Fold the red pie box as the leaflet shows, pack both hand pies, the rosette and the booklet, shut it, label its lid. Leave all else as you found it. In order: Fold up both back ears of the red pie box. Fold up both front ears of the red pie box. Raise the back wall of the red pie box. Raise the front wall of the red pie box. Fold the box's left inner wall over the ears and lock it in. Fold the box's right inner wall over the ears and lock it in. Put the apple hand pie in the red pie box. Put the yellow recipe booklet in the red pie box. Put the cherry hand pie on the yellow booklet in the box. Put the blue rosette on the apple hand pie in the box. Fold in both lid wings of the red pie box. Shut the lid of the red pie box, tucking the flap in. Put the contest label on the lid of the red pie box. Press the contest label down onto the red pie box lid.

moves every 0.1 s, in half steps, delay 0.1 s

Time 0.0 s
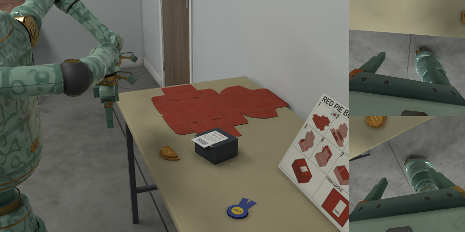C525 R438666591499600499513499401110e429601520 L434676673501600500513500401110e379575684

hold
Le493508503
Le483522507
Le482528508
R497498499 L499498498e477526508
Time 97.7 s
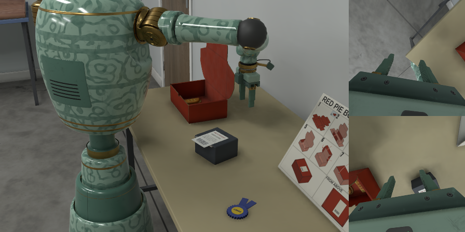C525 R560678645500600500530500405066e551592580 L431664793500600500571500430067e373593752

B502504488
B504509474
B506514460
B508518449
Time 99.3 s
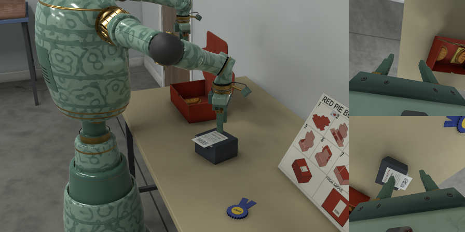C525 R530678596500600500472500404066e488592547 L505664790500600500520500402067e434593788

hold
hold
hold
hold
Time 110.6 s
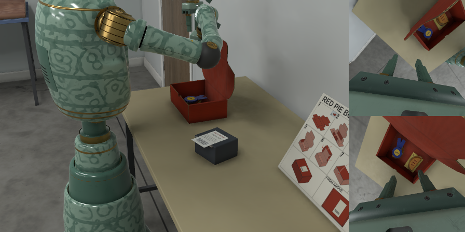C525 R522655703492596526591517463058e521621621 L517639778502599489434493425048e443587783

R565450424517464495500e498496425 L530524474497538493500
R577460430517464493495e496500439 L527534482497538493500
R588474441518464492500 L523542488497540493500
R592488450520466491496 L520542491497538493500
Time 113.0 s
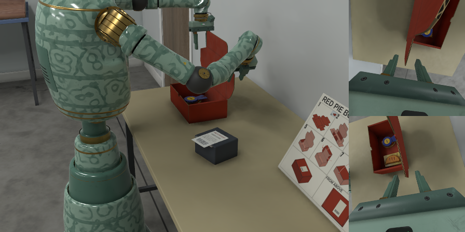C525 R552669684482584552595502530044e513636603 L526661770503598483404498472045e452602773

R497514508499502498460 L500516496500500500460e500500496
R496504502499502498460 L499504498500500500460
R497500499500500500465 L499498498500500500460
L499500498500500500488
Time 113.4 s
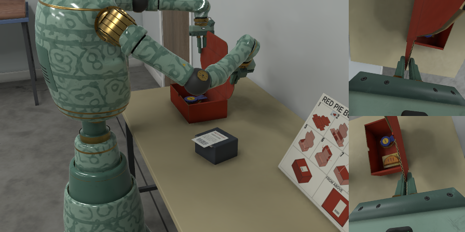C525 R551672685483584552596502529002e511638605 L526664770503598483404498472003e453604772

R497500499500504500500 L497500499500496500500
R486500497499532498500 L486500493501470502500
R472498495499560498500 L473498488501440502500
R462498499501572497500 L468498481501426502500
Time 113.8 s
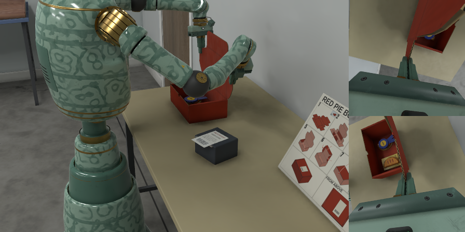C525 R549672685491584553599502514002e510639603 L525664769506599484410499457002e450603775

R462498503500574500500e468528466 L471498478501424502500
R465498509500572500500e473528492 L476498475501424502500
R464498513498572501500e478528514 L479500472500426504500
R467498519498572501500 L483498470500426504500
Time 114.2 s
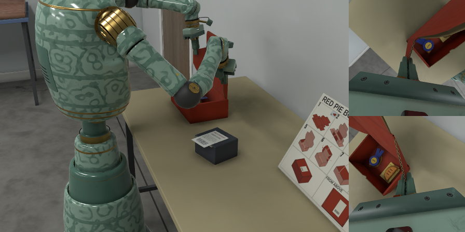C525 R541672686521584550591501459002e503646595 L519664764514599491446500416002e442601784

R470500522498572501500 L487498469501424502500
R474500526500574500500 L493498468501424502500
R477500527500574500500 L497500467501426502500e522472484
R482500529498572501500 L504498468501426502500e527472477
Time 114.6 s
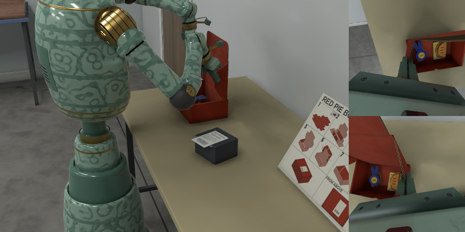C525 R535671691544585530556501417002e499652606 L517664757516599500500500400002e442596784

R484502529501568497500 L503500471501430497500e525474478
R478512514507544480500 L483510477507454480500e493484505
R470524496513516460500 L461522484512482462500
R463532485514502452500 L451530486515496454500
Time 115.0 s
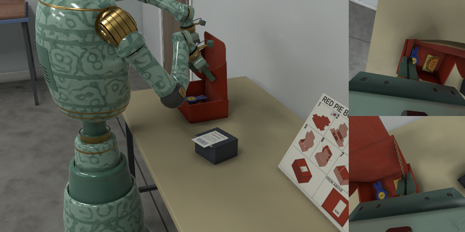C525 R531673696561578513519502402002e490659625 L515666751525596510539500408002e445591781

R467534484514502451500e496504441 L451536486515500454500
R473538488514502451500e494502457 L456542488513500453500
R476542489512500451500e490506472 L459546490513500455500
R477546488509496450500e491506478 L462550492516504456500
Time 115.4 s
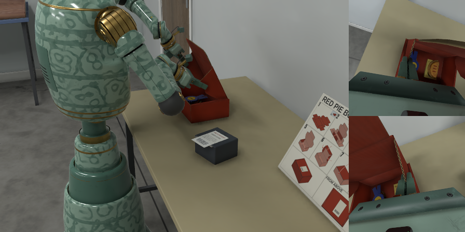C525 R524680694584550521521506402002e489660611 L506674749558579520537496407002e434598789

R483544486505492452500e493502483 L465548495520510461500
R491526489500494470500 L475530498512508477500
R496510495 L481510497502502495528
L466492491499504509500
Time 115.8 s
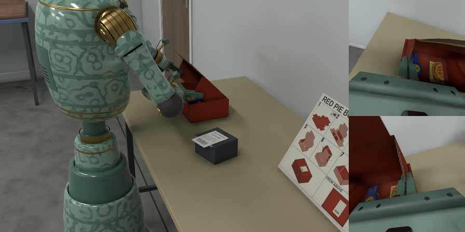C525 R520687692593524528528503404002e488660608 L501681748577559525532498405002e428614790

L444484485498506516500
R501498497499502498500 L442486488495504524500
L454494498493502534500
L468492538499512538500e475430524
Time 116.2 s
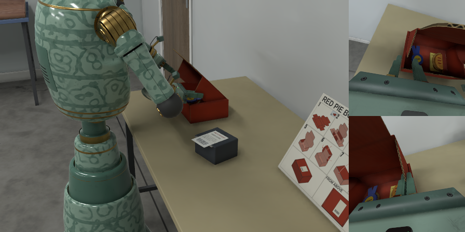C525 R520688691593525528528503404002e488660608 L490679746569570521529500404030e424611793

L480480576508524538500e455412528
L500464576516538537500e457422521
L518450553519550535500e482426508
L532444534523558534500e509426496
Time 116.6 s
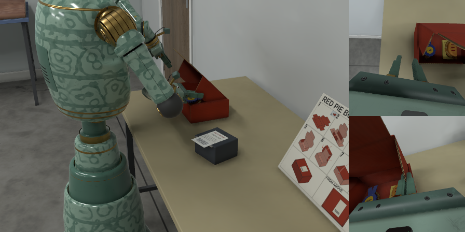C525 R520688691593525527527503404002e488660607 L488673759551585515506513401030e416596797

L538442523525562533500e520444491
L538442512524564531500
L536446498521566528504
L536450478519568524500
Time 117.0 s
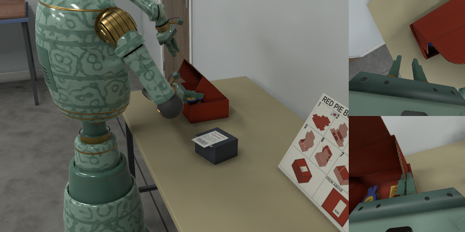C525 R520688691593525527527503404002e488661607 L496661763537592510458526413030e420583796

L532456462518568523509
L530462452516562522500
L530468448512552519508
L526480439506538515500
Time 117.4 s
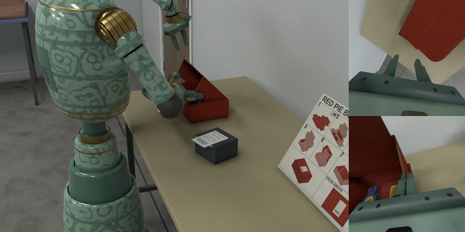C525 R520688691593525527527503404002e488661607 L503652755525597507419525447051e431576789

L523490431502526510500
L523496427501518508500
L522498425501514508508
L522496423501514506500
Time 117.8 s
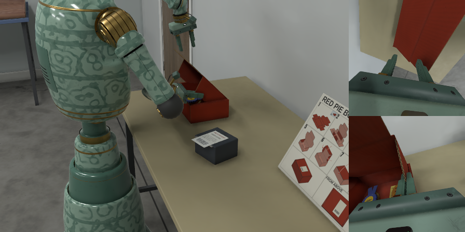C525 R520688691593525527527503404002e488661607 L508650740518598506409519464059e443574780

L519496429501514506500
L510498457
L503500486
hold
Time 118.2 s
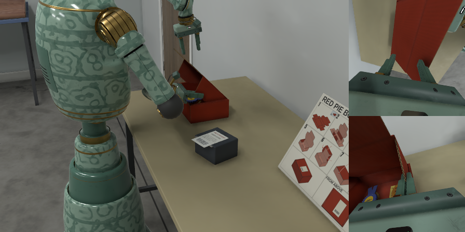C525 R521688691593525527528502404002e488661608 L512650727515599505406516471059e452574770

hold
L495508493
L493518490497500503500
L495528493494500516500
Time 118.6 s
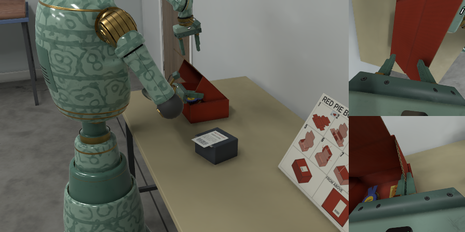C525 R520688691593525527527503404002e488661607 L511651727515599505406515471059e452574770

L497532499492500527515
L500534500492500532500
L497536499490500533520
L494538496488500529500
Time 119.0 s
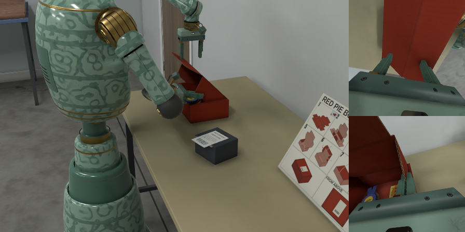C525 R520688691593524527528503404002e488661608 L511657727495600499405495471086e456580767

L492542497490500528512
L492544497492500527500
R502498499 L492544497494500522512
L495546498
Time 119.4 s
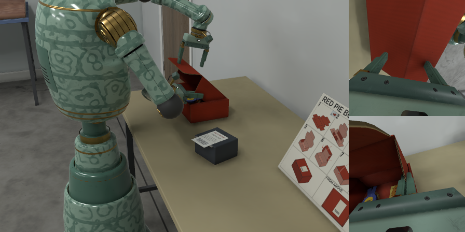C525 R520688692593524528528503404002e488661607 L510665726473596491408472472109e462590761

L497546499503500497495
L503540503508500479500
L511530504511498465463
L516526506513498460500
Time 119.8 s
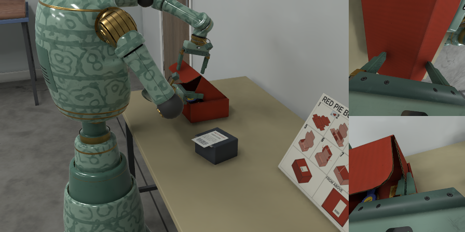C525 R521688691593523528528502404002e488661608 L510673726478597494407477472091e462595759

L515520504511500465500
L511514504507502480497
hold
L503504503501500497500
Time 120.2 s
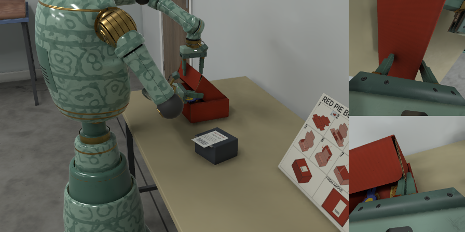C525 R520688691593525528528503404002e488661607 L513676727498600499404498471067e459593765

hold
L501502502
hold
L501502502501500497503
R497500497499502498524
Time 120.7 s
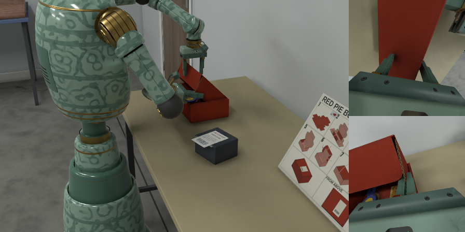C525 R520688691593525528528503404002e488661607 L513676727498600500405498470067e459593765

R482506488
R460512478
R442510472e468510481 L501500502500500500497
R441506469500496500500e474504474
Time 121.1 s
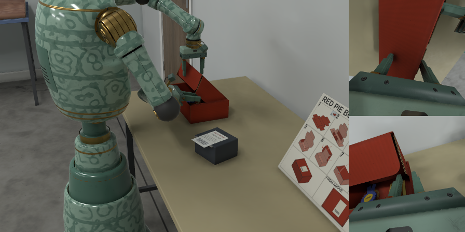C525 R515689688593524527527503404026e485662606 L513676727499600500405499470070e459593765

R471502452495480504500e520472435 L501500502499500498496
R508500431488464514500e570430398 L498504501500500496500
R542488425480470535500e586402396 L497514503508498483500
R559480434472486551500e575398416 L499524507513496470490
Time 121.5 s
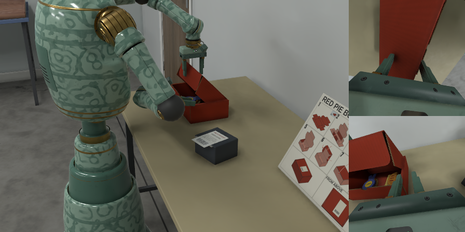C525 R511690676585534540543500410026e489656592 L513676727502600500405502470066e459593765

R555472457473500555500e557416451 L494530507513498464500
R544472477478508551500e544440486 L488532503512500467495
R539474490479512548500e540458507 L487532499511500469500
R538476492480514545500e539464520 L484534498510500472500
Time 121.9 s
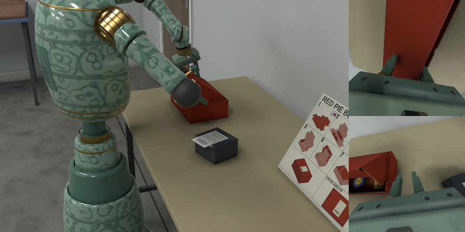C525 R522685667565570531542501409026e502638580 L512682727527596509409528470052e456592768

R536476493480516545500e540464527 L481536497509500475500
R530476494481514543500 L478536494506500482513
R516484497490510526500 L475528493498500505500
R504494498496504511500 L471516493491500525525
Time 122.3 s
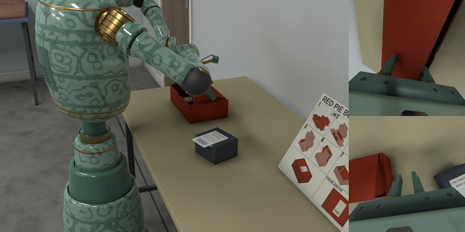C525 R529679666542589515532500405026e510630585 L509689726542590514415544472067e456598770

R499498498 L471510493489500535500
L475508493488500538515
L482506494487500540500
L493500499486498543500
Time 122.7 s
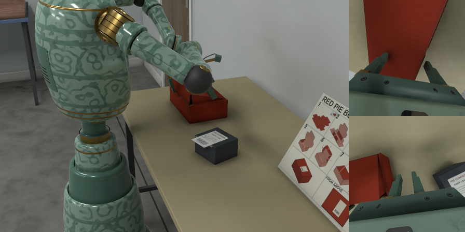C525 R529679666540591513531500405026e511629586 L504691725519598507407520470096e456597769

L496500500485498546500
L500500500486500543496
L518510506492500521500
L533522510498500501460
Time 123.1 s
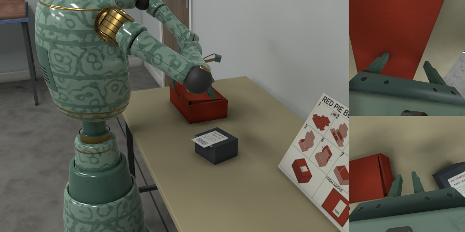C525 R529679666540591513531500405026e511629586 L504691725490599497406489469092e459599764

L525532509504500489460
L505536502503500488486
L498524501503500492500
L496522500
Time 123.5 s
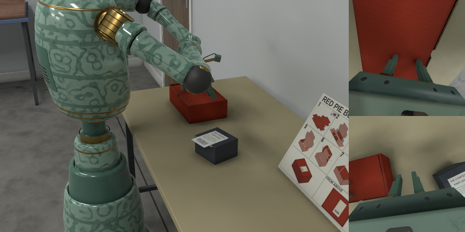C525 R529679666541590514531500405026e511629586 L509695726498600499405498469048e459603763

hold
L496514500
L496476500e501478502
L496436500
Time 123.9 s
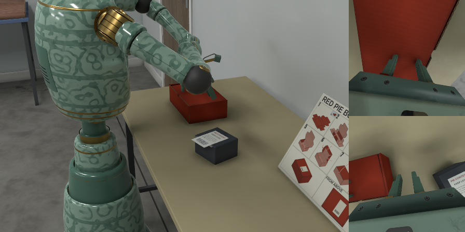C525 R529679666540591513531500405026e511629586 L508695726498600499405498469048e459603763

L498440501
L497474499
hold
hold
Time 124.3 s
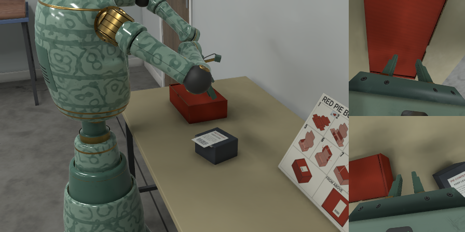C525 R529679666540590513531500405026e511629586 L508686726497600499405497469048e459596765

hold
hold
B497501495
B487504482
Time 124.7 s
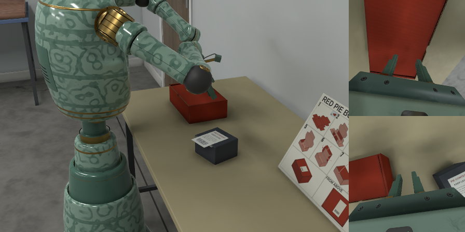C525 R529679666540591513531500405026e511629586 L508686726497600499405497469048e459596765

B475508464
B465512449
B460515441
B460515441
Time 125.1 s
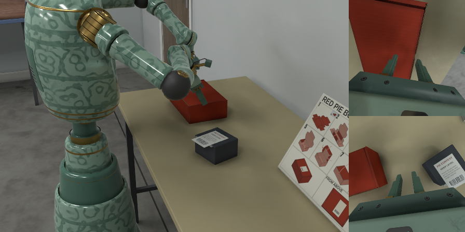C525 R516679650542591509520500402026e493629575 L503686712496600499402496480048e459596758

B466512450
B475508464
B488504482
hold
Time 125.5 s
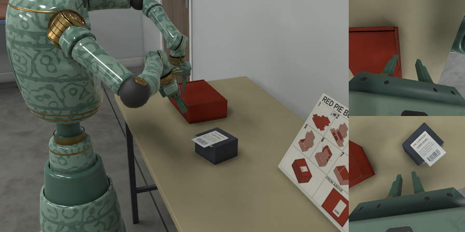C525 R499679634543590503507500400026e463629562 L494685698497600500400497494048e457596748

hold
hold
hold
hold
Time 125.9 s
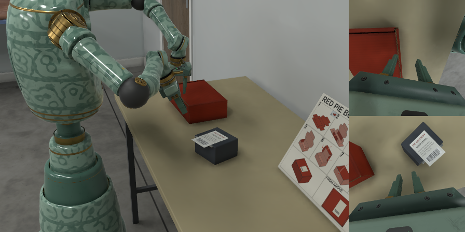C525 R500679634542591503507500400026e462629562 L495686698496600500400496494048e457596747

hold
hold
R502482490492470492500 L513468525501470497500
R502468480485442485503 L528440551502440495493
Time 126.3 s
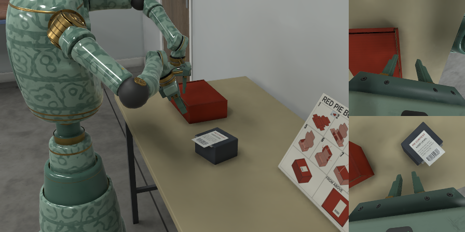C525 R500679634543590503509499400026e462629562 L495685698496600500400496491048e457596747

R503476466481432482500 L543444575502430495500
R503494457478432479500 L549466590502430495489
R506502454477432477500 L554478596502430495500
R506504454476432475503 L555482598502430495493
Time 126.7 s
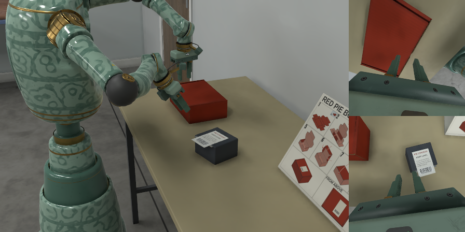C525 R501675626551585515555481418029e455622550 L505675715501600500418501442035e454588755

R505502452476434473500 L555484598501430493500
R504504453472436471500 L554490596499430494494
R504506455471438469500 L552506591499432494500
R506508454473438468504 L545520581499434494500e501542497
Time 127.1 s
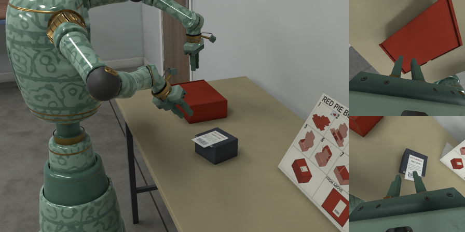C525 R502676616557578526579455458032e445613539 L517672736504600501459503409022e452589758

R506506454472440466500 L528524549499454494500
R504506455471442462500 L510522518500476496500
R502512458470444461500 L502512499
R502518464470448461500
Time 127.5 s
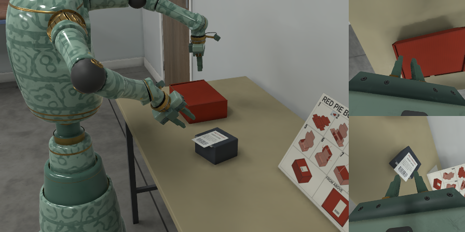C525 R504678606563568537572431506036e436605533 L522677745506600502488503401022e453596758

R502522480476460469500 L500500500500500500500
R501520493482474479503
R500510500491488489500
R498502501498496496500
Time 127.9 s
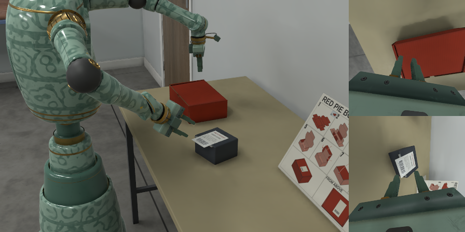C525 R504683602565562544552422534039e433604532 L523678745506600502488503401022e453597757

hold
hold
hold
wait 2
R514538503
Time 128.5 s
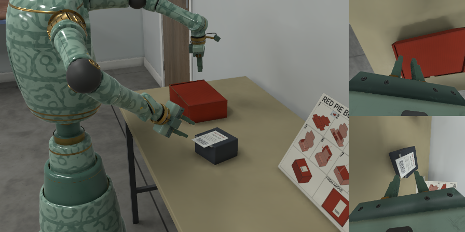C525 R504683602565562544551421535039e433604532 L523678745506600502488503401022e453597757

R529572507
R532564513
R529538516
R526524519
